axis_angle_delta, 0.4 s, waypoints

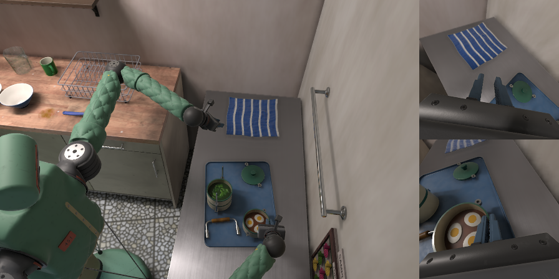R 854 329 53, -10 76 -64, 99 14 0, 5. L 540 690 251, 44 55 -70, 78 -63 0, 24. Camera 756 -317 1427, -16 60 -78, 97 24 -2

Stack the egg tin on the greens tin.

right position: -3.0 2.1 12.7; rotation: 0.01 0.07 1.00 7.8; gripper: 0.0
left position: 0.0 0.0 0.0
